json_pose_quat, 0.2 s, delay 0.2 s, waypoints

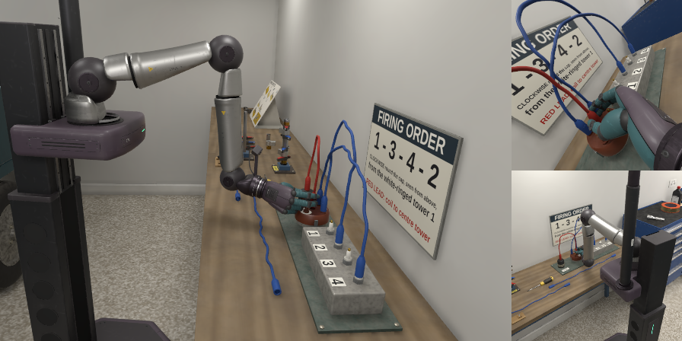R 656 45 905, 89 36 -26, 38 -92 3, 14, tips 18 35 124, 27 63 127, 7 64 128, -10 43 56, -22 42 51. Base. Camera 524 -989 1329, -3 95 -32, 100 5 5
{"arm": {"position": [0.656, 0.045, 0.905], "rotation": [0.109, -0.777, -0.163, -0.598], "gripper": 0.014, "thumb": [0.018, 0.035, 0.124], "index": [0.027, 0.063, 0.127], "middle": [0.007, 0.064, 0.128], "ring": [-0.010, 0.043, 0.056], "little": [-0.022, 0.042, 0.051]}, "base": [0.000, 0.000, 0.000]}

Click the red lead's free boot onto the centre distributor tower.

{"arm": {"position": [0.656, 0.047, 0.907], "rotation": [0.112, -0.778, -0.161, -0.597], "gripper": 0.027, "thumb": [0.017, 0.027, 0.124], "index": [0.024, 0.068, 0.125], "middle": [0.006, 0.068, 0.125], "ring": [-0.010, 0.041, 0.062], "little": [-0.022, 0.040, 0.056]}, "base": [0.000, 0.000, 0.001]}
